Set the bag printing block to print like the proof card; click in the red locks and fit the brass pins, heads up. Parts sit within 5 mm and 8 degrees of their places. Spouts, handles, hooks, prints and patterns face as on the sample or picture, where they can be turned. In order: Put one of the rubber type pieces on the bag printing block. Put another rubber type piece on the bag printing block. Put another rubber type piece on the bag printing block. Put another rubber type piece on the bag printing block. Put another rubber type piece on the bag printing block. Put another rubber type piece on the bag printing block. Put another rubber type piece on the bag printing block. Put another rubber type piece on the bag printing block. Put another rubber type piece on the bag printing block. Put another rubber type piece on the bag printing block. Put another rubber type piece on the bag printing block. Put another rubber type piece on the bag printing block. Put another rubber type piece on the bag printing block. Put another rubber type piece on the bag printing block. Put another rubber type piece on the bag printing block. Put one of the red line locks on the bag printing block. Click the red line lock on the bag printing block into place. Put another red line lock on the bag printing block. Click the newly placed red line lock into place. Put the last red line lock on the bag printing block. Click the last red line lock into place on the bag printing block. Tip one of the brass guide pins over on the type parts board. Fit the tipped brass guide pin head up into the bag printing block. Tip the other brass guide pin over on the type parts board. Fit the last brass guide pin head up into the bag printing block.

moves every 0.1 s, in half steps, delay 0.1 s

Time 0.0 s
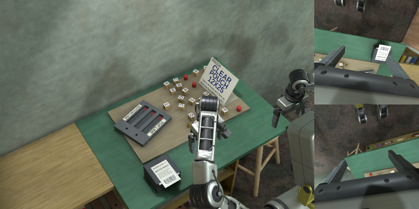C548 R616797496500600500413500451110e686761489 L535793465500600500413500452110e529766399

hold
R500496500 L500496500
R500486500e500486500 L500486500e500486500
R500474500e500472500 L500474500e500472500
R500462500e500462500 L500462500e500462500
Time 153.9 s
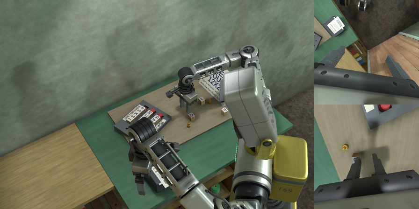C548 R528848558499600500439499579031e598785575 L484754408500600500478500403110e529727359

R633500496499522497500e640552461
R633500501499522497500
R631502505499522497500
R634502514501522498500e633538402
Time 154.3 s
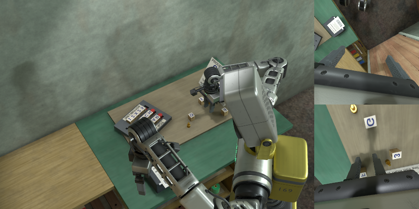C548 R552848558499600500451499587031e621793567 L484754408500600500478500403110e529727359

R631502522501520498500e621522391
R625502528499518497500e600492393
R604508530499512497500
R577514528501506498500e547478435
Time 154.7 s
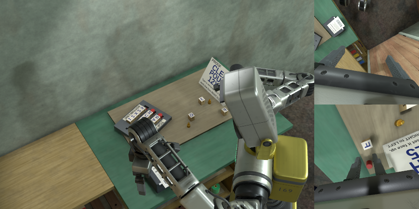C548 R581848563500600500464500593031e650796541 L484754408500600500478500403110e529727359

R542516519e523476468
R518514509e507476492
Re502486501
R502504501
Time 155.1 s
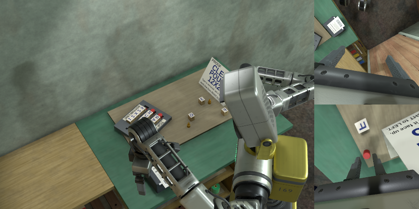C548 R587851566500600500465500594031e653792537 L484754408500600500478500403110e529727359

hold
hold
R498512499
R496524500e496488509
R497524501e496482509
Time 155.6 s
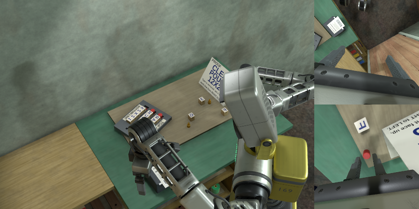C548 R587852566500600500465500594031e653792537 L484754408500600500478500403110e529727359

R500518500e497480507
hold
hold
R500500500
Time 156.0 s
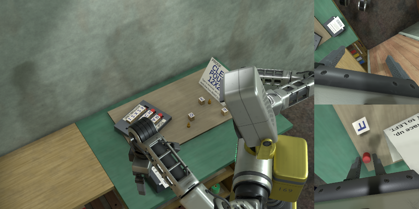C548 R587856566500600500465500594031e652789538 L484754408500600500478500403110e529727359

R500500500500500500469
hold
hold
hold
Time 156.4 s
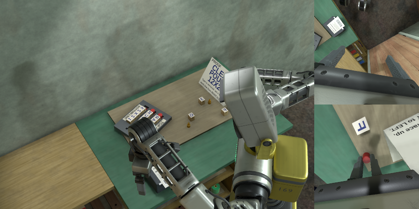C548 R587856566500600500465500594018e652789538 L484754408500600500478500403110e529727359

hold
hold
R496488499
R491470496
R468446488500494500500
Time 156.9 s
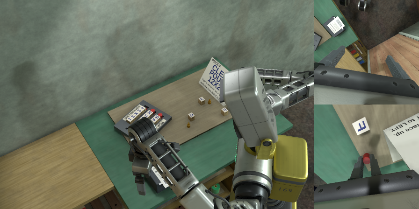C548 R587855566500600500465500594018e652788538 L484754408500600500478500403110e529727359

R441432481498490499500e470500548
R409440479498486499500e442502582
R387460487500484500500e409500604
R375480496500482500500e387496606
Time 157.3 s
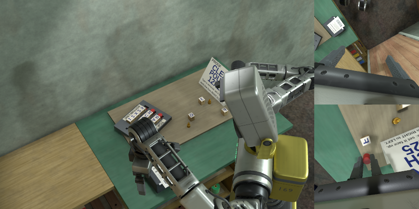C548 R575843562500600500459500591019e645788548 L484754408500600500478500403110e529727359

R373492506499484502500e378490592
R373500512499484502500e372488574
R374502519500482500500e372492557
R375500524502482501500
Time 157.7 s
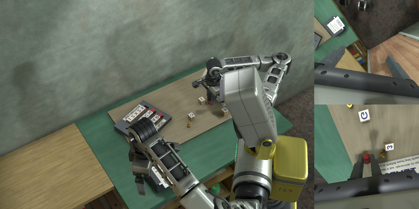C548 R545840564501600500446501584019e613786571 L484754408500600500478500403110e529727359

R374500525501484503500
R374500525501482503500
R376502526502482501500
R375502524502482501500
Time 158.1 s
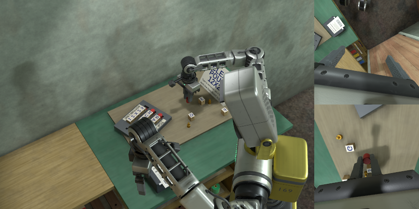C548 R518840569501600500436501577019e586784576 L484754408500600500478500403110e529727359

R373500521499484502500e378492482
R374502515501484503500e377492473
R376504509501482503500e380496461
R389514497502484501500
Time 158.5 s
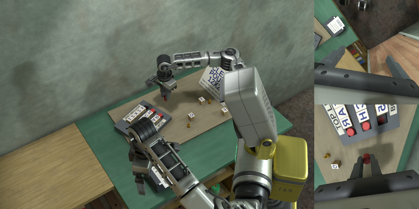C548 R491841572501600499427501569019e560783570 L484754408500600500478500403110e529727359

R407524491502490501500
R441530492
R469532496501498503500
R490528503
